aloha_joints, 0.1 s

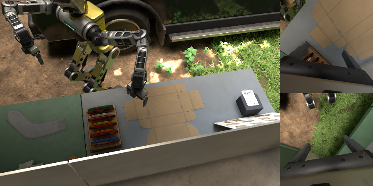R joints 112 13 -87 88 111 -98 77, 404 4 974, 0 0 -100, 0 100 0, 110. L joints 42 124 -49 81 114 -92 -33, 190 650 957, 0 0 -100, 0 100 0, 110. Torso joints 270. Base. Camera 706 1046 2146, -41 -29 -87, -66 75 5
[0.727, 2.158, -0.850, 1.409, 1.998, -1.609, -0.577, 1.00, 1.948, 0.225, -1.513, 1.537, 1.937, -1.718, 1.351, 1.00, 0.270, 0.000, 0.000, 0.000]

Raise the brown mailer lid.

[0.727, 2.157, -0.850, 1.408, 1.997, -1.609, -0.578, 1.00, 1.948, 0.223, -1.513, 1.537, 1.936, -1.718, 1.352, 1.00, 0.270, 0.026, 0.001, 0.120]
